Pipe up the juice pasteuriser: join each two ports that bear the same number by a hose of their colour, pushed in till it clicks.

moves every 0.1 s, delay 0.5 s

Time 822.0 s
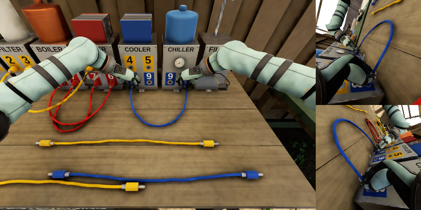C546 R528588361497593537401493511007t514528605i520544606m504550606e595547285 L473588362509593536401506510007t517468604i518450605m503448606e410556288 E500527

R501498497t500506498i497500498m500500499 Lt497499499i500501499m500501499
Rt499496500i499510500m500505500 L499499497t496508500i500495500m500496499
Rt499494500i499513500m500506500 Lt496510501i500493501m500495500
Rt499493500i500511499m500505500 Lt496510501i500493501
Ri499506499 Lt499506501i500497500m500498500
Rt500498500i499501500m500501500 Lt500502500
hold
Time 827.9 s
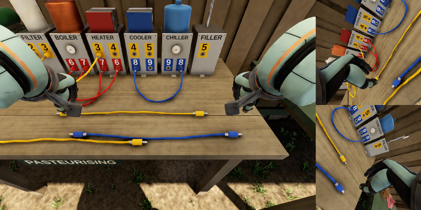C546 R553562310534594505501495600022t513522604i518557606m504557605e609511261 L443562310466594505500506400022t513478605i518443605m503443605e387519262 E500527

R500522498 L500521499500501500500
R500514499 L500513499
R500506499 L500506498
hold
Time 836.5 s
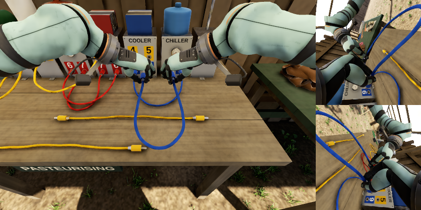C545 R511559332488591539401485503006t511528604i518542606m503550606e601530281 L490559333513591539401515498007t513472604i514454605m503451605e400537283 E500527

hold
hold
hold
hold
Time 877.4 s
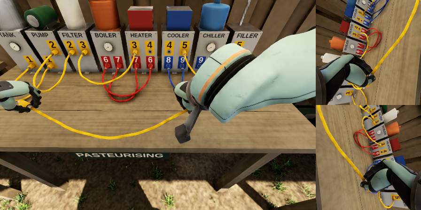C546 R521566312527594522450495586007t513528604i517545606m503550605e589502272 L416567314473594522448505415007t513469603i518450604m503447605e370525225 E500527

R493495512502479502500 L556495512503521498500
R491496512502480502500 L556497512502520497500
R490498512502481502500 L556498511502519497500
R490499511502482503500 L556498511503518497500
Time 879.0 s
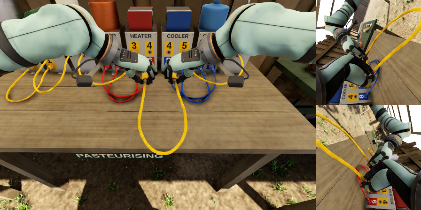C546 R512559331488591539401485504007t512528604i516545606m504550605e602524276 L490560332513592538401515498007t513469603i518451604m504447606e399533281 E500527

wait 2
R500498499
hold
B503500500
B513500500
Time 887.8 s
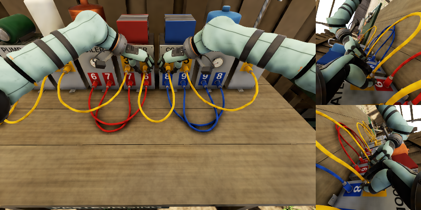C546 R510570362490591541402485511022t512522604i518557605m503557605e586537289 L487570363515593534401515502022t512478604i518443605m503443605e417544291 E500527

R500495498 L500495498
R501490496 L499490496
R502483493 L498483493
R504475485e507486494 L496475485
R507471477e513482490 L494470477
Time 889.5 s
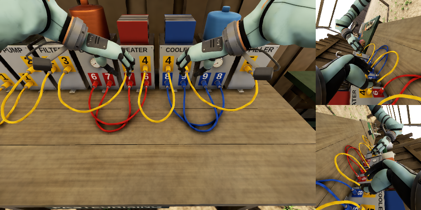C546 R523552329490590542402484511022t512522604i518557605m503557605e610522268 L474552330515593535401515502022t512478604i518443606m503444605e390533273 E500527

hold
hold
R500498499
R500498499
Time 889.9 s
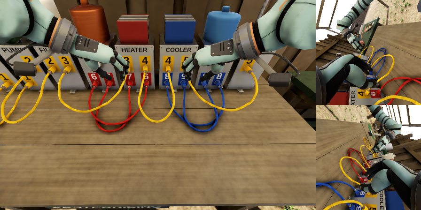C546 R525552325490591541402485511022t512522604i518557605m503557605e612522265 L472551325515593534401515502022t512478604i518443606m503444605e388532270 E500527

hold
hold
hold
hold
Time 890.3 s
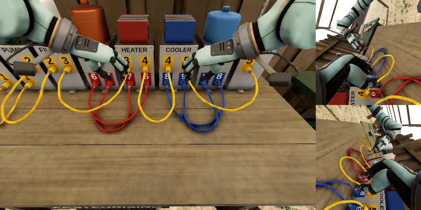C546 R525552325490591541402485511022t512522604i518557605m503557605e612522265 L472551325515593534401515502022t512478604i518443606m503444605e388532270 E500527

hold
hold
hold
hold
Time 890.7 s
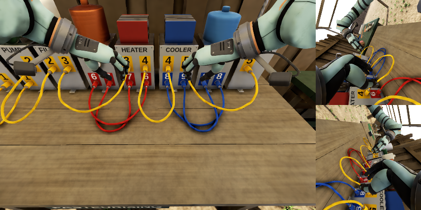C546 R525552325490591541402485511022t512522604i518557605m503557605e612522265 L472551325515593534401515502022t512478604i518443606m503444605e388532270 E500527

done
